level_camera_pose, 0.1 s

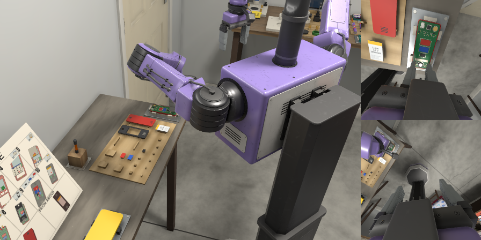R 214 605 1278, 0 100 0, 82 0 57, 94. L -4 912 1293, 0 100 0, 26 0 96, 27. Base. Camera 962, 2 61 80, 100 -3 0
R554651569500600500582500557094 L499728573500600500526500596027 B500500500

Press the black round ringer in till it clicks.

L499729573500600500526500596001
